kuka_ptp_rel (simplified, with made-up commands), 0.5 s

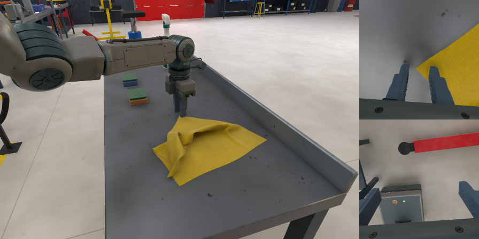R joints 48 0 68 0 -115 0, 724 -239 1084, 0 0 -100, 0 -100 0, 110. L joints 27 41 51 36 -86 -11, 554 672 902, 0 0 -100, 23 -97 0, 28. Torso joints 920. Camera 369 53 1260, 24 82 -52, 96 -29 -1

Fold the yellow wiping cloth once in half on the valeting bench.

R: PTP_REL {A1 0.08, A2 -0.08, A3 -0.19, A4 -0.10, A5 0.08, A6 0.02}
L: PTP_REL {A1 0.61, A2 -0.77, A3 -2.56, A4 -0.72, A5 1.80, A6 -1.03}
